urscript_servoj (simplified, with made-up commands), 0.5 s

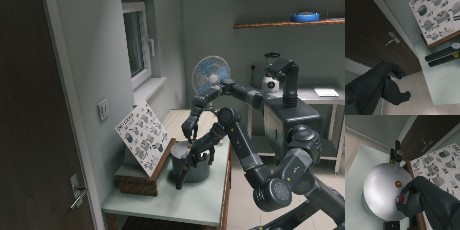R joints 108 58 -100 112 93 -53 8, 473 -174 182, -1 0 -100, 68 73 -1, 8, tips 14 30 124, 16 63 125, 7 44 69, -10 41 61, -21 40 55. L joints 78 49 -34 116 64 -113 47, 459 260 304, 0 0 -100, -100 -2 0, 44, tips 15 -17 124, 24 -76 125, 6 -77 126, -10 -41 66, -21 -39 60. Torso joints 258. Base. Camera 546 1216 911, 2 -93 -38, -100 1 -7
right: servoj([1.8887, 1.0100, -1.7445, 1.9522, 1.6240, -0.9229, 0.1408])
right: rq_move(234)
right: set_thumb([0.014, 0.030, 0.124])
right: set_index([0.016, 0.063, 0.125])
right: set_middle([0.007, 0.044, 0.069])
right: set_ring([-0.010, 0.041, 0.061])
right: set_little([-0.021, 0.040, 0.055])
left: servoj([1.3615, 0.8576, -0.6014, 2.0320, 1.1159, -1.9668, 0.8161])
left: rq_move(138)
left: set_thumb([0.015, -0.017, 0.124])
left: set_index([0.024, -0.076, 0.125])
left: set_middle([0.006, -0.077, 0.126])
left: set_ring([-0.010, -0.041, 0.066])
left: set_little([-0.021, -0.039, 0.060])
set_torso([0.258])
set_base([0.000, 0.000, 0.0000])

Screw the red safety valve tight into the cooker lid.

right: servoj([1.9856, 0.8422, -1.8381, 2.1220, 1.1182, -1.3389, 1.4557])
right: rq_move(255)
right: set_thumb([0.017, 0.041, 0.121])
right: set_index([0.018, 0.049, 0.121])
right: set_middle([0.007, 0.044, 0.064])
right: set_ring([-0.010, 0.042, 0.057])
right: set_little([-0.021, 0.041, 0.052])
left: servoj([1.3584, 0.8586, -0.6019, 2.0328, 1.1147, -1.9647, 0.8161])
left: set_thumb([0.015, -0.018, 0.124])
left: set_middle([0.006, -0.076, 0.126])
left: set_little([-0.022, -0.039, 0.060])
set_base([0.000, 0.000, -0.0004])
